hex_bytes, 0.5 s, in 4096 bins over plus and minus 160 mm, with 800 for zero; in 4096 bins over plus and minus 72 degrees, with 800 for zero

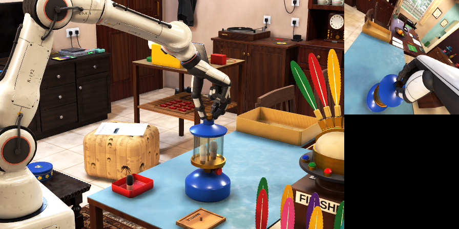R 121 480 1603, -1 100 1, 91 0 41, 18, tips 21 45 176, 33 85 178, 9 84 177, -14 60 79, -31 60 72. Camera 1549, 0 29 96, 100 0 0

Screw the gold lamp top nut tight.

7FA7F77F47FC7F6C24FAF800800800800800800800800800800800800800800800
